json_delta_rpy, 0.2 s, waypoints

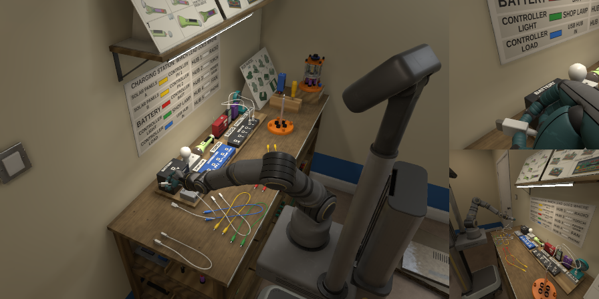R 593 93 183, 67 41 -62, 52 -86 0, 1, tips 13 28 91, 16 45 93, 5 38 53. Base. Camera -15 756 1002, 38 -71 -60, -88 -47 0

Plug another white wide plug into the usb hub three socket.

{"arm": {"position": {"x": -9.0, "y": 3.8, "z": 29.6}, "rotation": {"roll": 0.9, "pitch": -1.0, "yaw": 10.5}, "grip": 0.00, "thumb": {"thumb_x": 5.5, "thumb_y": 25.7, "thumb_z": -18.1}, "index": {"index_x": 5.9, "index_y": -23.0, "index_z": -20.2}, "middle": {"middle_x": 0.0, "middle_y": -0.1, "middle_z": 0.1}}, "base": {"forward": 0.0, "left": 0.1, "turn_left": 0.0}}
